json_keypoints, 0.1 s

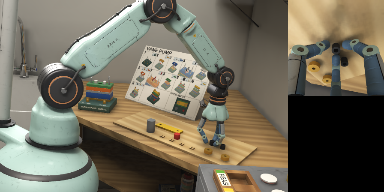R 462 -275 29, 1 -1 -100, 54 -84 1, 28, tips 0 -22 147, 19 12 147, -19 11 147. Base. Camera -626 -762 558, 76 57 -31, 62 -78 7
{"arm": {"points": [461.3, -274.6, 148.5, 449.4, -255.0, 28.2, 475.5, -295.9, 28.8], "thumb": [0.0, -22.0, 146.9], "index": [19.3, 11.6, 147.0], "middle": [-19.2, 11.2, 146.8]}, "base": [0.0, 0.0, 0.000]}

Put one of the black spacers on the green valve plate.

{"arm": {"points": [461.2, -274.4, 148.8, 450.1, -255.9, 28.5, 474.9, -294.8, 29.1], "thumb": [0.0, -19.0, 147.0], "index": [16.7, 10.1, 147.1], "middle": [-16.7, 9.7, 146.8]}, "base": [0.1, 0.0, 0.000]}
